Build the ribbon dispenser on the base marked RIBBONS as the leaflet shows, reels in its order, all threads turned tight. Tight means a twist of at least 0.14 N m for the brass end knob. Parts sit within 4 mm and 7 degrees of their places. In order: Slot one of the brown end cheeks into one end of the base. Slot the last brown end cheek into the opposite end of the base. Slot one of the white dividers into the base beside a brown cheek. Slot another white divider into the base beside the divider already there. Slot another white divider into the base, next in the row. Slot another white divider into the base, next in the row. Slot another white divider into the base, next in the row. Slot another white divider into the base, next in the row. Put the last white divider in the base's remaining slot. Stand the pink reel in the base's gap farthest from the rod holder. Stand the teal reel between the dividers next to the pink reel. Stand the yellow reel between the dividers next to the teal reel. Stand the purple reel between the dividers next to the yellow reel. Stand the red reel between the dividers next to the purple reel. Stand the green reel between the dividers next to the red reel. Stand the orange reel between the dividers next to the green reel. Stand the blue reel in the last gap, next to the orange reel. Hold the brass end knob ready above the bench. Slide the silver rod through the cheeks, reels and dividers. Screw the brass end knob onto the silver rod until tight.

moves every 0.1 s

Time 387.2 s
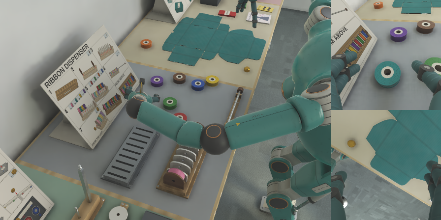C544 R591698608500600500471500596126t500425646i512574647m488574647e665649622 L476730512503547588598515489088t500552645i512446646m488449647e537695419

L500516506
L500521506
L500521505
L500519502
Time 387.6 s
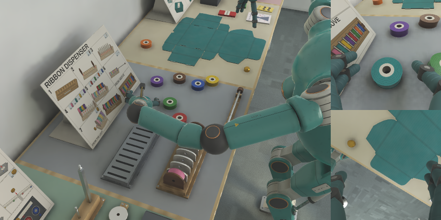C544 R591698608500600500471500596126t500425646i512574647m488574647e665649622 L476738515503546589598515489088t500552645i512446646m488449647e537700423

L500516501
L500509501
L500503501
L500500500500499501500
